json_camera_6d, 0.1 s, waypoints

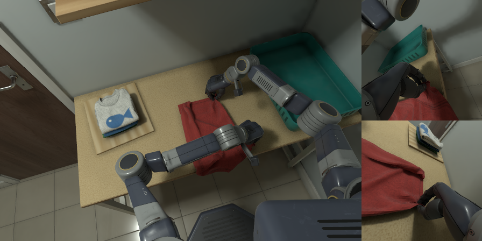R 159 -105 1008, 13 46 88, -98 -5 18, 0, tips 15 42 123, 20 57 125, 5 58 125, -13 52 122, -28 54 109. L 278 82 870, 17 40 90, -81 57 -10, 0, tips 16 -44 123, 23 -59 126, 4 -56 125, -13 -52 122, -27 -53 109. Base. Camera 1687, -9 -46 -88
{"right": {"position": [0.159, -0.105, 1.008], "rotation": [-0.127, 0.886, -0.445, -0.983, -0.053, 0.175], "gripper": 0.000, "thumb": [0.015, 0.042, 0.123], "index": [0.020, 0.057, 0.125], "middle": [0.005, 0.058, 0.125], "ring": [-0.013, 0.052, 0.122], "little": [-0.028, 0.054, 0.109]}, "left": {"position": [0.278, 0.082, 0.870], "rotation": [0.554, 0.716, -0.425, -0.814, 0.572, -0.099], "gripper": 0.000, "thumb": [0.016, -0.044, 0.123], "index": [0.023, -0.059, 0.126], "middle": [0.004, -0.056, 0.125], "ring": [-0.013, -0.052, 0.122], "little": [-0.027, -0.053, 0.109]}, "base": [0.000, 0.000, 0.000]}

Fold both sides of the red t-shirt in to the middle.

{"right": {"position": [0.151, -0.107, 1.001], "rotation": [-0.127, 0.885, -0.448, -0.980, -0.041, 0.196], "gripper": 0.000, "thumb": [0.018, 0.061, 0.114], "index": [0.020, 0.043, 0.120], "middle": [0.004, 0.052, 0.122], "ring": [-0.013, 0.053, 0.122], "little": [-0.027, 0.055, 0.109]}, "left": {"position": [0.252, 0.080, 0.853], "rotation": [0.549, 0.718, -0.428, -0.806, 0.590, -0.045], "gripper": 0.000, "thumb": [0.018, -0.064, 0.114], "index": [0.020, -0.045, 0.120], "middle": [0.005, -0.050, 0.123], "ring": [-0.013, -0.051, 0.122], "little": [-0.027, -0.054, 0.109]}, "base": [0.000, 0.000, 0.000]}
